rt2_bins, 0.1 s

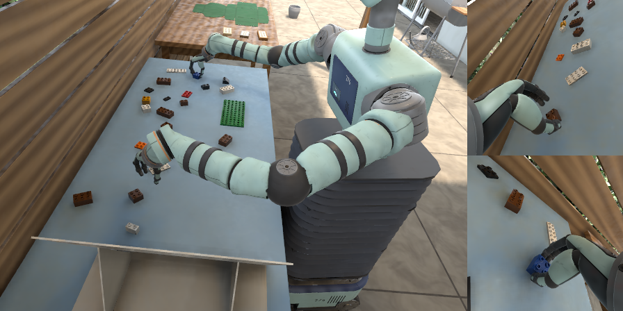R 542 -648 759, 0 0 -100, 84 -54 0, 27, tips 13 18 104, 18 57 105, 4 58 105. L 662 134 828, 0 0 -100, -71 70 0, 40, tips 13 -13 104, 18 -66 105, 3 -66 105. Base. Camera 528 765 1448, -11 -75 -65, -99 8 9

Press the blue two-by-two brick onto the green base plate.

0 126 131 135 128 128 129 219 128 129 127 128 127 128 128 127 128 128 128 128 128 128 128 127 128 128 128 128 128 128 128 128 128 128 128 128
